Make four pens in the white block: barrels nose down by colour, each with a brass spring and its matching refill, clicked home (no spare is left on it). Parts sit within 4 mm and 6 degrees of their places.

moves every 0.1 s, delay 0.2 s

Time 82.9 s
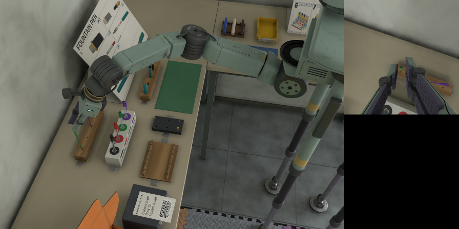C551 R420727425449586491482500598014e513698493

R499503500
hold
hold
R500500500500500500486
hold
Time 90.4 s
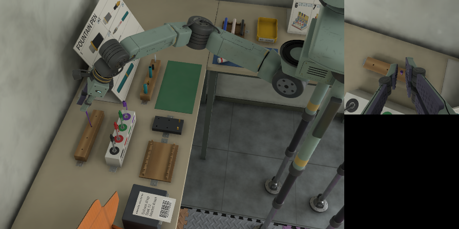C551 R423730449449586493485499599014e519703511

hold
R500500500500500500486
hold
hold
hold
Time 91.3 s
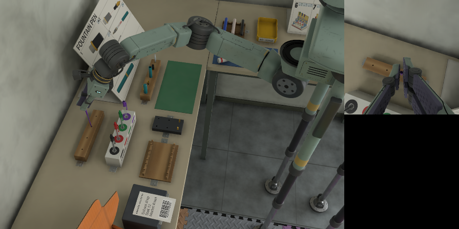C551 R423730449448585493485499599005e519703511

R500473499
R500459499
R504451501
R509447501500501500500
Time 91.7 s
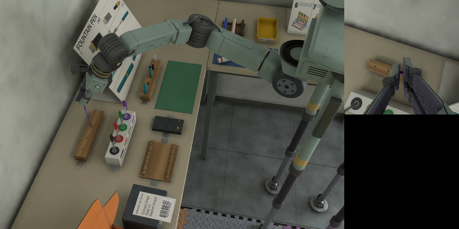C551 R423722449448585493485499599005e519700510

R518451504500502501500
R527457506500502501500
R536465509499503501500
R544474510499504501500
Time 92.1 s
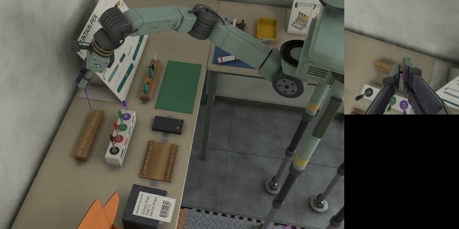C551 R429700450447585494487499599005e521688507

R547487510e520496528
R547499511500502500500e519503529
R537509509
R522513505
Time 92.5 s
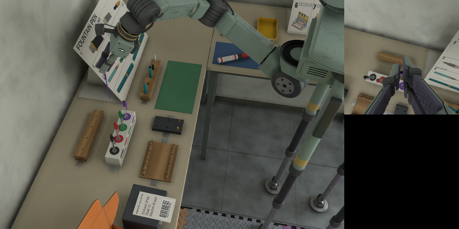C551 R447691454445583495491499600005e530683517

R509511501
R502506500
hold
hold
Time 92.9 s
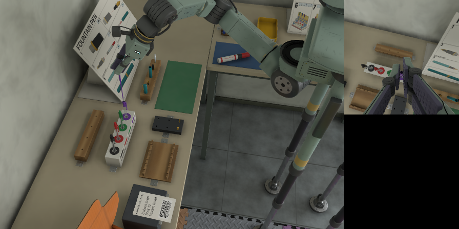C551 R456695456445584496492499600005e534685525

hold
R500505500
R500511500500500500509
R499518501
R499524500
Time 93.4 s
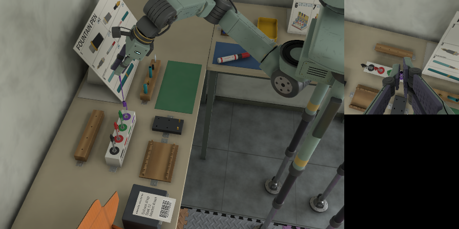C551 R456696456446584496492499600005e534686525

R500532500
R500537500
R500538500
R500536500
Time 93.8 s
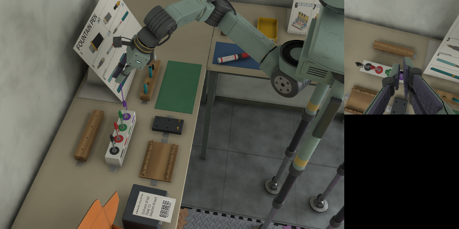C551 R456706456446584496492499600006e534691528

R500531500
R500526501
R501522500e500514504
R501519500500500500490e499515503
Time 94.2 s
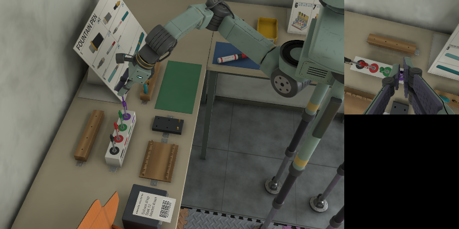C551 R455721456446584496492499600006e534698531

R500514500e500509502
R500510500
R501507500
R500506500
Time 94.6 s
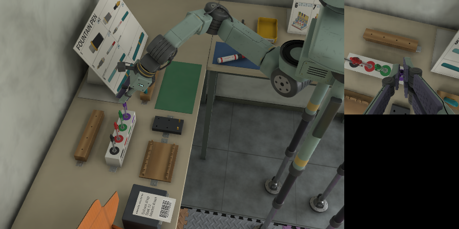C551 R455729456445584496492500600006e534704533

R499502500
R499499500
R499495500
R499493500500500499500
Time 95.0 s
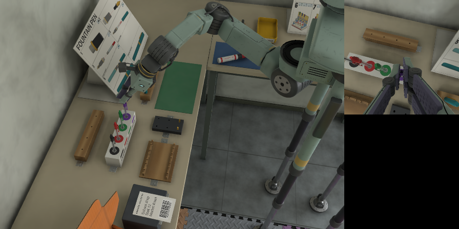C551 R456729456445583496492499600005e535703533

R500494500
hold
hold
hold
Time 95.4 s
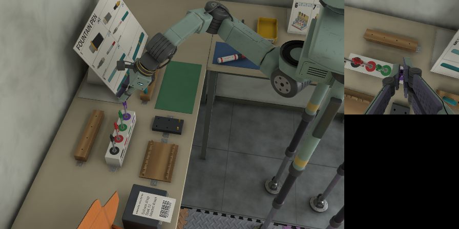C551 R456727456446584496492500600005e534702532

R500504500
R500507500500500500510
R499506500500500500508
hold
hold
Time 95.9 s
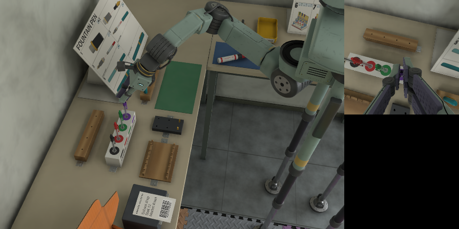C551 R456729456446584496492499600005e534703532

R501498500
R501492500
R502484500500500500526
R510474501
